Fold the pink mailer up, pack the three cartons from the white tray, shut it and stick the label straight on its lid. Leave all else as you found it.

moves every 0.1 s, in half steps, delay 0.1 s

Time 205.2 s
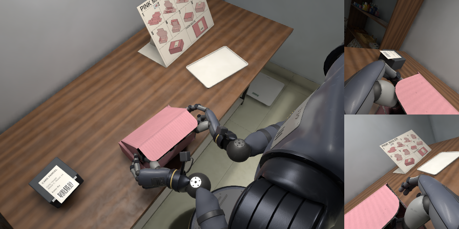C555 R512689375413541527524487596059t515509623i523583625m507583625r490540566l479539559e623671366 L470689337452540578587514547000t517463624i524449626m506452624r490457556l478458551e540667236

R558482541479480483500e572458577
R551468556491478478500e563450590
R524448543499478475500e527462577
R494432522505478471500e485484555
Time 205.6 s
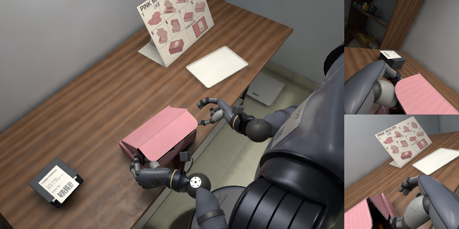C555 R525686381416554508510499600058t515510624i523583625m507583625r490540566l479539559e637663380 L470689337452540578587514547000t517463624i524449626m506452624r490457556l478458551e540667236

R474430503508480470500e451504536 Lt497459475i491527485m499511494
R465436494509478471500
R461452490509476471500
R461466488509474473500
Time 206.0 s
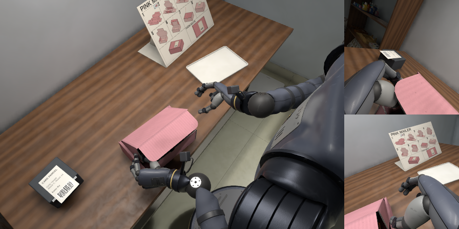C555 R523674383427568500496495600058t515510624i523583625m507583625r490540566l479539559e630662389 L470689337452540578587514547000t516463624i524450626m506452624r490457556l478458551e540667236

R464478487508474475500
R464484487505474476500
R464486487505472476500
R464488487505472476500
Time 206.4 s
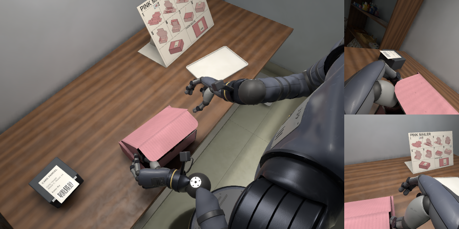C555 R515667379444583491473492596058t515510624i523583625m507583625r490540566l479539559e614663394 L470689337452540578587514547000t516463624i524449626m506452624r490457556l478458551e540667236

R464488487505474476500e426488524
R463488484505474476500
R463488484505472476500
R463490484505472476500
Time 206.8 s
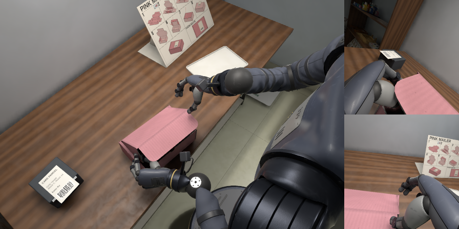C555 R508665376463592485453495588058t515510624i523583625m507583625r490540566l479539559e599661398 L470689337452540578587514547000t516463624i524449626m506452624r490457556l478458551e540667236

R463490484507472477500
R464492483507472477500
R462504477510474476500 Lt496459475i491528484
R460518467513474477500
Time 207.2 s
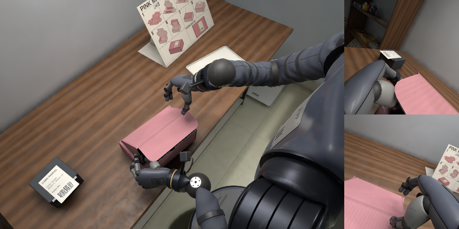C555 R501663373483597484436501577058t515510624i523583625m507583625r490540566l479539559e584657400 L470689337452540578587514547000t516463624i524449626m506452624r490457556l478458551e540667236

R461536457519476480500
R463550453519478485500
R473548465512484488500
R485538484506492492500e488498492
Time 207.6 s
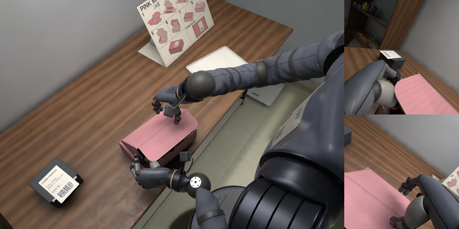C555 R494671365500600494423504564058t515510624i523583625m507583625r490540566l479539559e572654396 L470689337452540578587514547000t516463624i524450626m506452624r490457556l478458551e540667236

R495524496e500500500
Rt504504501e506502501
Rt505506501
Rt506507501
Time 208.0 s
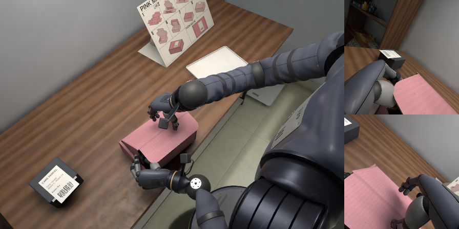C555 R492674362505600497421506561063t511506624i523583625m507583625r490540566l479539559e569654395 L471690337452539579588514546000t515463624i524450626m506452624r490457556l478458551e540667236

Rt507508501
Rt508509501
Rt508510501
Rt508511500
Rt509512500
Rt509513500
Rt509513500
Rt508514500
Rt508514500
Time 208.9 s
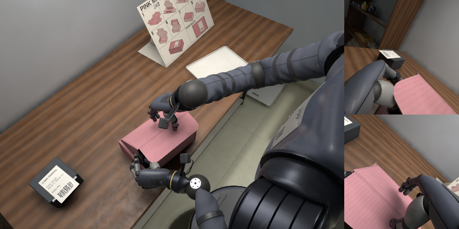C555 R492674362506600496421507561061t515507624i523583625m507583625r490540566l479539559e569653395 L470689337452538579588514546000t515463624i524450626m506452624r490457556l478458551e540667236

Rt508515500
Rt508515500
Rt507516500
Rt507516500
hold
Rt506516499 Lt496459475i491529483
Rt506516499
Rt506516499
Rt506516499
hold
Rt505516499
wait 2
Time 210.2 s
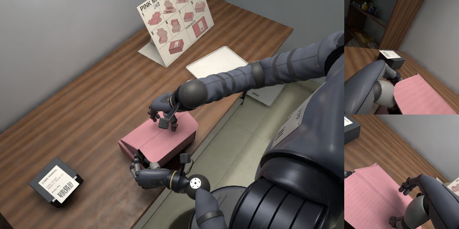C555 R492674362506600496421507561058t516510625i523583625m507583625r490540566l479539559e569653395 L470689337452538579588514546000t515463624i524449626m506452624r490457556l478458551e540667236

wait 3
Rt504516499
hold
R500514504501502503500
R504506502501504503500
R508498497501510503500t504514498
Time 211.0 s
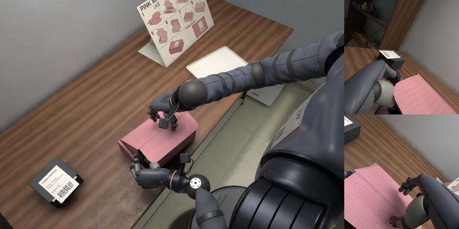C555 R493674362506600496421507561056t516512625i523583625m507583625r490540566l479539559e569653395 L470689337452538579587514546000t515463624i524449626m506452624r490457556l478458551e540667236

R516498490501520503500
R523502484499528502500t503508499
R522510486497524501500t502502500
R514516494496514498500t501496501
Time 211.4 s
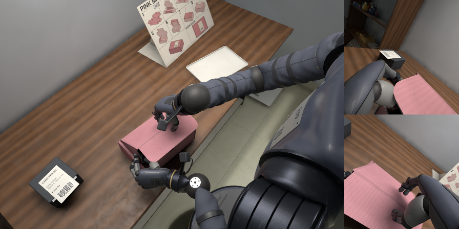C555 R496673359505600494431508572043t518525623i523583625m507583625r490540566l479539559e569655391 L470689337452539579587514547000t515463624i524450626m506452624r490457556l478458551e540667236

R507516499t500492501
Rt499489502 Li490530482
Rt499488502
Rt498489501
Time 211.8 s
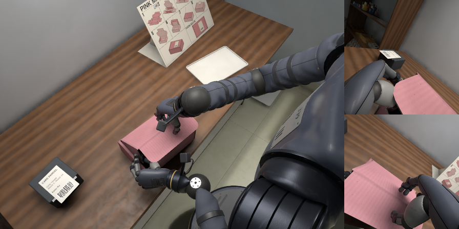C555 R497674359506600493433509574050t518519624i523583625m507583625r490540566l479539559e569657389 L470689337452539579587514546000t515463624i524450626m506452624r490457556l478458551e540667236

Rt498491500 Lt498465481i492526486m499509495
R502502505497500496500t498493500 Lt497484494i497511495m500504498
R499498506493498492500 Lt500501500i500499500m500499500
Lt500502500i500498500m502498500
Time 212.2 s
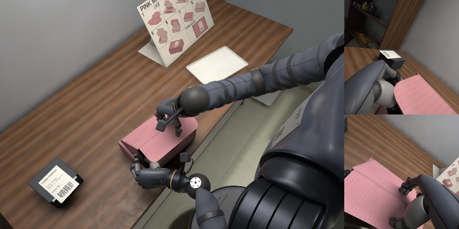C555 R497675359508599491433512573060t516508624i523583625m507583625r490540566l479539559e569657389 L470689337452539579587514546000t516464624i524449626m504453624r490457556l478458551e540667236

Rt499500500 L500500500498500499500t499502499i500497500m500496500
Lt499503499i500496500m500495500
Rt500509500i500496500m500496500r500500499l500500499 Lt499509500i500487500m500486501r500502504l500501503
Rt500511500i500495500m500495500r500500497l500500498 L513502486t499519500i499480500m501479501r500501504
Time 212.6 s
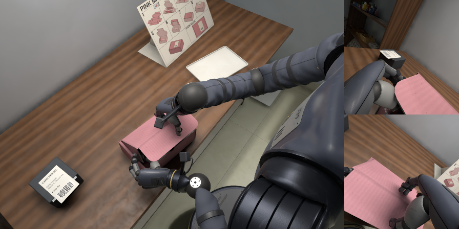C555 R497675359510599490433514573061t515507624i523583625m507583625r490540566l479539559e569656389 L470689337452540578588514546006t516468623i524445626m505448624r490457556l478458551e540667236

Rt500507500i500497500m500496500l500500497 L529502467t500522501i500476500m501476501r500502507l501502506
Rr500500497 L537500456499504497500t500525500i500474499m501473500l500501503
Rr500501498l501501498 L532498453500508496500t500525500i500474499m500473500r500500503
Rr500501498l501501498 L513498455499516488500t500522499i500474499m500472500r500500502l500500502
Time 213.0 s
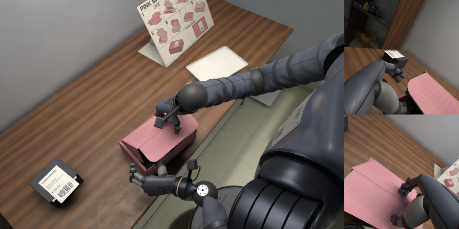C555 R497675359510599490433514573050t515515625i523580625m507581625r490540563l478539556e569656389 L476689330454541579589513544063t515494624i524416626m506417626r490459563l478460556e543664230

R500500500498500499500t500498500m500500499r500501497l501501498 L493500459497526483500r500500502e444454422
Rt500497500i500501500l500500498 L478494458495530482500e414442416
Rt500496500m500501500r500501499 L469486454491530482500r500500502l500500502
Ri500503500m500503501r500500503l500499503 L458476453482528487500
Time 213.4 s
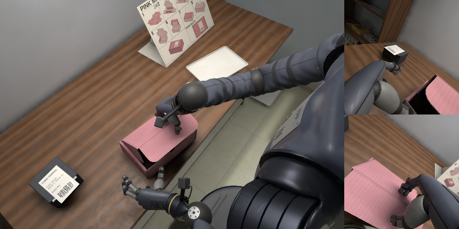C555 R497675359510599489433515573052t515513625i523580625m507581624r490541560l479540554e569657389 L475689321474547584596503528096t515512623i524395624m506394626r490459565l478460558e533654214

Rt500498500 L449472458474526494500e369400445
L447474481470522499500l501501501
R499502502502500501500r500500502l500500502 L451482505468520502500
R499504502507500508500r500500502l500500502 L458486518467518504500
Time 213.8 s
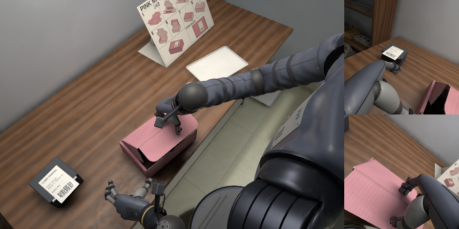C555 R497674359510599489433515573057t515511625i523582625m507583625r490541563l479539557e569657389 L467684314490561578599502511096t515512623i524395624m506394626r490459566l478461559e507635203

R502508501515500514500r500500502 L462488519464516505500
R503506499514500513500r500500502 L463488522464516505500
Rl501500501 L463488522466518506500
Rr500499501 L462490524469522505500
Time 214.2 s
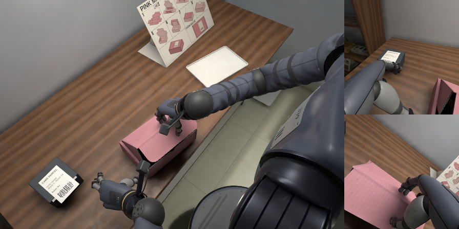C555 R497676359502600497432503573058t515510624i523583625m507583625r490541565l478539559e570657390 L457682318497581559600506496096t515512623i524395624m506394626r490459566l479461560e491630209

L464492525471524504500
L471494528476528504500
L476494531480532504500
L483496532486536502500
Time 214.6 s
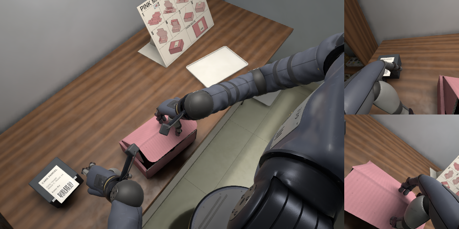C555 R496676359502600497432503573058t515510624i523583625m507583625r490540566l479539559e571657390 L450681323504591542597507475096t515512623i524395624m506394626r490459566l479461560e482628216

L487498531489536499500
L488500530492536498500
L490500531494538499500
Rt501501500 L490500531493538501500
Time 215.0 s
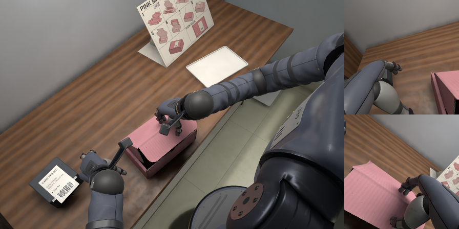C555 R497676359502600497432503573058t515510624i523583625m507583625r490540566l479539559e571657390 L448681328513593533588504453096t515512623i524394624m506394626r490459566l479461560e476627221

L491500531493538501500
L491502531494538499500
L491502531494538499500
L491500531494538499500
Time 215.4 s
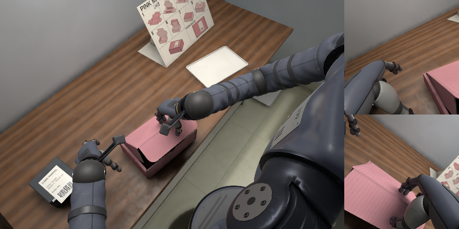C555 R497676359502600497432504573058t515510624i523583625m507583625r490540566l479539559e571657390 L446681335523595522569500428096t515512623i524394624m506394626r490459566l479461560e470626228

L491500531492538498500
L491500531494538499500
L491502531493538501500
L491502531493536501500
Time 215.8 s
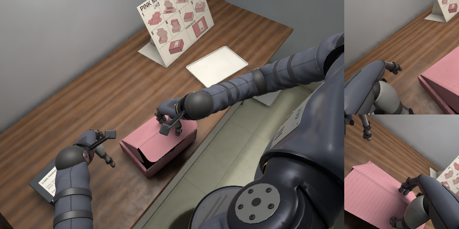C555 R497676359502600497432504573058t515510624i523583625m507583625r490540566l479539559e571657390 L444681342528596510547496412096t515512623i524394624m506394626r490459566l479461560e466626238

L491500531493536501500
L495500533493538501500
L499502535495538502500
L505506536496538503500
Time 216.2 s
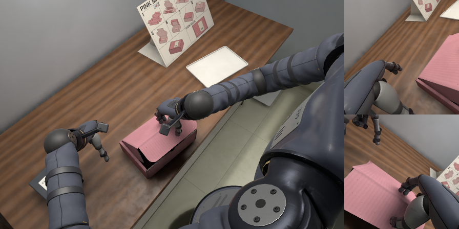C555 R497676359502600497432503573058t515510624i523583625m507583625r490540566l479539559e571657390 L443681348529596497521491403096t515512623i524394624m506394626r490459566l479461560e462628251

L511508537500538504500
Rt501501499 L518508540504536506500
L526508542506536510500
L531510542508536511500e501504543
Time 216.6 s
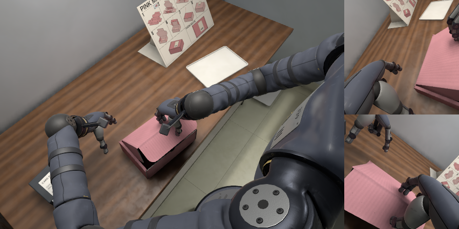C555 R497676359502600497432504573058t515510624i523583625m507583625r490540566l479539559e571657390 L446683356523597491494492401096t515512623i524394624m506394626r490459566l479461560e461630263

L533512543508536511500e502502541
L533512543508536511500
Rt500500501 L533512543511534510500
L534512541511534510500
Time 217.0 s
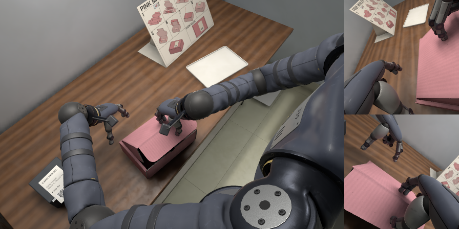C555 R497676359502600497432504573057t515511623i523583625m507583625r490540566l479539559e571657390 L452686365513599492468496405096t515512623i524394624m506394626r490459566l479461560e462631273

L534512541509536509500
R500502500 L535512542508536511500
L535516542508534511500
L539530539509532509500
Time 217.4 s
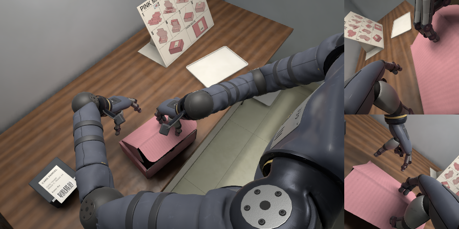C555 R496676360502600497432504573057t515510624i523583625m507583625r490540566l479539559e570657390 L459689374504600496444499417096t515512623i524394624m506394626r490459566l479461560e465633282

L542550533508528506500
L542566523505518504500
R500500500 L539570512501510503500
L528558502500504500500
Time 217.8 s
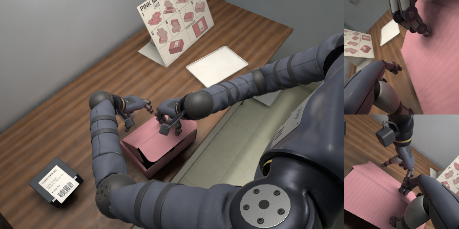C555 R496676360502600497432504573057t515511624i523583625m507583625r490540566l479539559e571657390 L468700381500600500431500428096t515512623i524394624m506394626r490459566l479461560e470637291

Rt499499500 L515540496
L504522495
hold
hold
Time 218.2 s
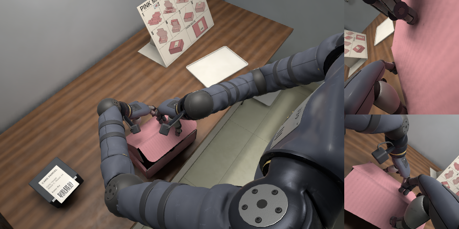C555 R496676360502600497432504573058t515510624i523583625m507583625r490540566l479539559e571657390 L470707381500600500430500429096t515512623i524394624m506394626r490459566l479461560e473641293

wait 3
L503498499
hold
Rt500501500 Li499500500
hold
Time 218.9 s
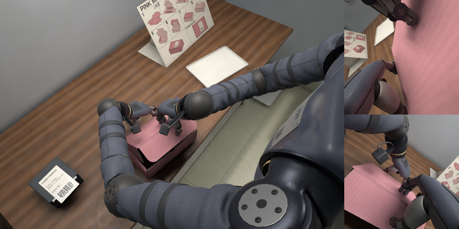C555 R496676360502600497432504573058t515510624i523583625m507583625r490540566l479539559e571657390 L471707381500600500430500429096t515512623i523394624m506394626r490459566l479461560e473641293

Lt500501500i500502501
hold
Li501501501
Lt501500500
R502508501508500506500
R502520501517502515500 Li500499500
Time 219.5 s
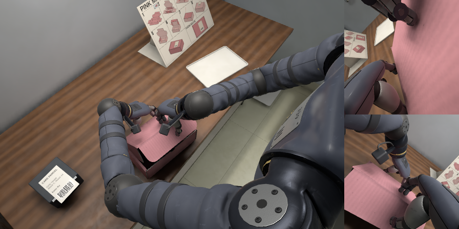C555 R496676360502600497432504573058t515510624i523583625m507583625r490540566l479539559e571657390 L471707381500600500430500429096t514513623i524396625m506394626r490459566l479461560e473641293

R501526503518502518500t500502500e515502510 Lt501499501i500498499
R497528507515500514500 Li500498499
R489526513511500510500 Li501498499
R489526514508500506500
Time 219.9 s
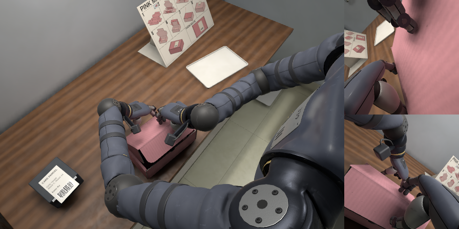C555 R496680361492599509433488573058t515510624i523583625m507583625r490540566l479539559e573658392 L471707380500600500430500429096t515511623i523395624m506394626r490459566l479461560e473641293

R487526518 Lt501501500
R484524519503500504500
R489516514t501504500
Li500501500
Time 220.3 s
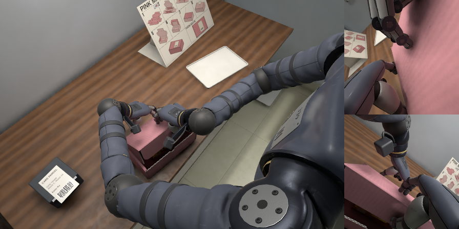C555 R493685364489599512433483573060t515508624i523583625m507583625r490540566l479539559e575658393 L471707380500600500430500429096t515513623i524394624m506394626r490459566l479461560e473641293

Rt501506500 Li500502501
Li500503501
R499504502t501506500 Li500504501
R504512497508502506500t501507500 Li500505501
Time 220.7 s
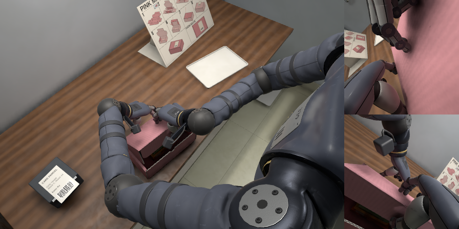C555 R493686364488599512433483573060t515508624i523583625m507583625r490540566l479539559e575658393 L471707381500600500430500429096t515513623i524396625m506394626r490459566l479461560e473641293

R509524491517502515500r500501500
R514530485522500519500 Lt502499500i500503501
R515528483520500519500t500507501 Li500504501
R512520488512500512500
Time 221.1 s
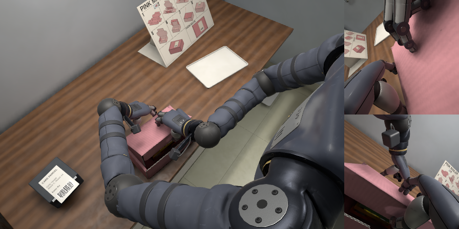C555 R494690363478595524436468570059t515510624i523584625m507584626r490541566l479539560e577660391 L471707381500600500430500429096t516512623i523401626m506394626r490459566l479461560e473641293

R505510494t500506500 Lt499501500i500500501
Rr500499500 Li500493499
Ri501499500m499498499 Li500492498
hold
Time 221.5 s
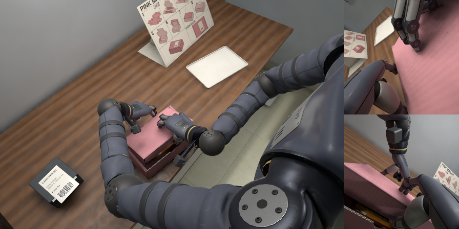C555 R495691362475593527438463569059t515511625i523584625m507585626r490541566l479539560e579661390 L471707380500600500430500429096t515513623i523399626m506394626r490459566l479461560e473641293

Rt500502500i501502501m500501500r499499500
R505504494491502491500t500498500i500505501m500505500e496498500
R512506488480502481500t500497500i500506500
R512506488474502476500t500497500m500503500
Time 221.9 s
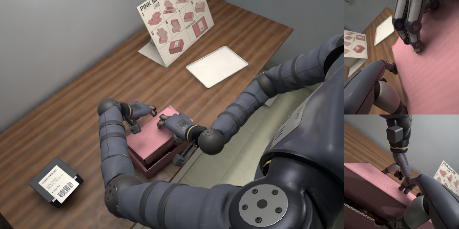C555 R496692361479595523437468571067t515507625i524589626m506590625r489540566l479539560e579661390 L471707380500600500430500429096t515513623i523395624m506394626r490459566l479461560e473641292

R509506491472502475500r501500500
R508504493472500475500t500503500
R508502493470500474500t500508500i499496501m500494501r500500498l500500498
R505504494470500474500t500508500i499496501r500500497
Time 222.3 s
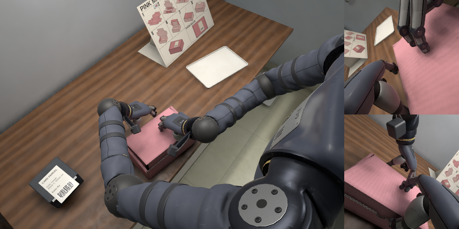C555 R498692358495600505434493575071t515507625i524592625m506594625r490540566l479539560e578661389 L471707381500600500430500429096t515513623i523395624m506394626r490459566l479461560e473641293

R505508494474500476500t500509499i499495500m500493500l500500497e489496499
R505516494480498481500t500508500i500496500m500491500r500500497
R505520494487500489500t500491500i500501499m500497500r500500502l500500502
R505516494492500494500r500500502l500500502
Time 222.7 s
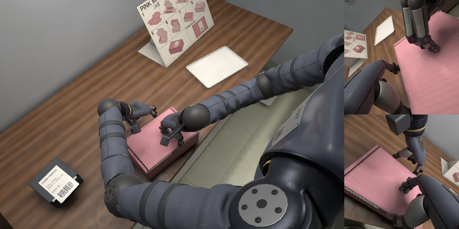C555 R500694357509599489434515574056t515516624i523588626m506587625r490540563l479539557e577661389 L471707381500600500430500429096t515513623i523395624m506394626r490459566l479461560e473641293

Ri500502500
Rm500502500r500500501l501500501
hold
Rt500502500i501497501m500498501 Lt500497501i500504501m500502500
R502492505499494497500t500510499i501488500m500489500 L502478501500502500500t500489502i500514501m500511500
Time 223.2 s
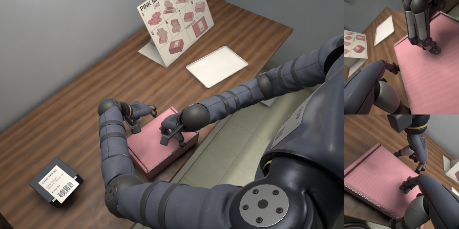C555 R500694356510599487434516574070t515505625i523591625m506589625r490540566l479539559e577661388 L471707380500600500430500429096t515513623i523395624m506394626r490459566l479461560e473641293

R501472512499488497500t500511500m500488500 L505450503500506500500t500489502i500514501m500511500e481478493
R498464523500478500500t500511500i500490500m500488500 L495422496500502500500t500488501i500511500m500511500
R498474532500468500500t500504500i500495500m500495500 L484410483502494501500t499490500i500510500m500511500
R497482539502462501500t500502500i500495500m500497500 L471420468506482501500t499492499i500511500m500512500
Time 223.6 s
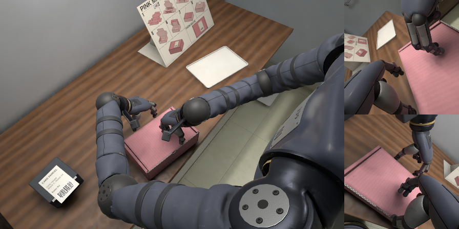C555 R500691358511599488430517570050t515514624i524580625m506579625r490540566l479539559e577659392 L471700381500600500428500430081t516502625i523409626m506404626r490459566l479461560e470637290

R497484539501462503500t500498500i500499500m500499500 L463444453509472500500t500492500i500511500m500512500
R495486538501462503500t500506499i499496499m500496499 L461470443512466499500t500491500i500511500m500512500
R492488534501460503500t500501500i500499500m500499500 L463484442513466500500t500490500i500512500m500512500
R487488531500460504500t500506500i500496500m500497500 L465490443513466500500t500491500i500506500m500512500
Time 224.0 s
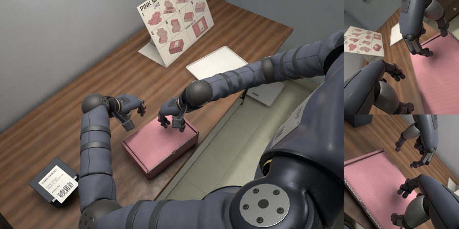C555 R499687367513599493412515545042t515517624i524575625m506574625r490540566l479539559e581654402 L464685372498600507443504418054t515490625i523423626m506420626r490459566l479461560e464634274

R483490530498462504500t500500501i500501500m500502500 L464488445515466501500t500491500i500505500m500506500e501492407
R479492525500462504500i500501500 L465490443515466501500t500499499i500503499m500502499
R474492521500462504500t500498500m500502500 L463490442513466502500t501485497i500510498m500508497r500500498l500499498
R469494514500462504500 L465490443513466502500t500495500i500501500m500502500r500501500l500499500
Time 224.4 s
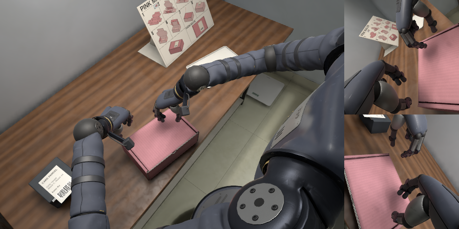C555 R496684374512599497402513518039t515520625i524574625m506574625r490540566l479539559e583648410 L456682360495598517465514407034t515480625i523431626m506430625r490459566l479461560e465633254

R465494512499462506500 L464488445513466500500
R462496510499462506500 L464490445513466500500t500494499i500501500m500502500r500501500l500501500
R462496510497462505500 L464490445513466502500t500501500i500498500m500499500r500499500l500501500
R460498509497460505500 L464490445514466502500t500501500
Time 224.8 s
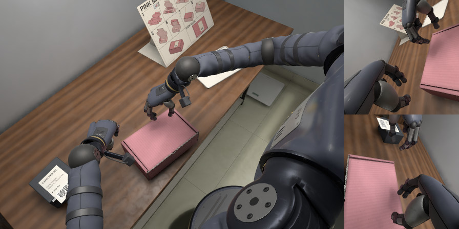C555 R489683376509600499401509493040t515519624i524574625m506574625r490540566l479539559e580644413 L449680350490597523486522403026t515474624i523433625m506433625r490460566l479460560e468630237

R460498509499460506500 L464490445515466501500
R459496507499462506500 L467490444513466500500
R461496508499462506500 L467490444513466502500
R461496508499462506500 L466490446513464502500r500501500
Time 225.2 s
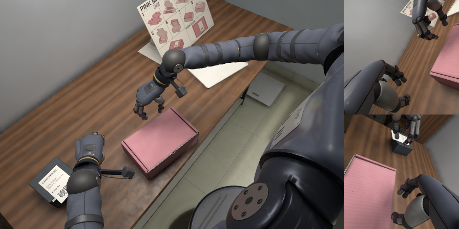C555 R479683378505600501408505461040t515519624i524574625m506574625r490540566l479539559e574640414 L440677337482594530513533406027t515474624i523432625m506433625r490459566l479461559e473626224

R462496510499462506500 L465490448513464500500
R472496507499474506500 L465490448515466501500
L466490446514466502500
R500500500 L466490446513464502500
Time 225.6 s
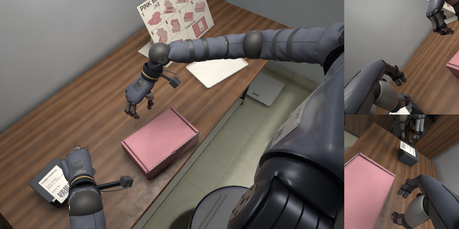C555 R472682380501600500420501440040t515519624i524574625m506574625r490540566l479539559e566636412 L433675325473590534536542417027t515474624i523432625m506432625r490460566l479461559e482628215

R502500501500500500500 L466488446513464502500
R502500501 L464490445513464502500
L464492447513466502500
L464490447513466502500
